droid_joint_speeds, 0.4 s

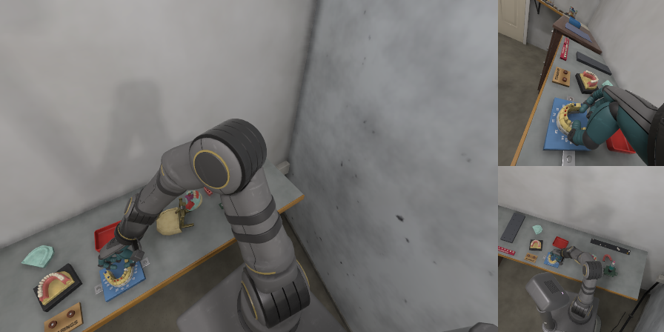R joints 14 24 39 124 53 21 -81, 373 246 64, -21 13 -97, 54 84 0, 8, tips 14 24 91, 15 54 92, 5 36 62. Torso joints 537. Base. Head -39 48. Camera 1 109 688, 52 -43 -74, -63 -78 0

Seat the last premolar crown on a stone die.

[-0.02, 0.05, -0.15, -0.15, -0.17, 0.13, 0.03, 0.89, 0.000, 0.000, 0.000, 0.000, 0.000, 0.000, 0.000, 0.000, 0.000, 0.000, 0.000, 0.000, 0.000, 0.00, 0.00]
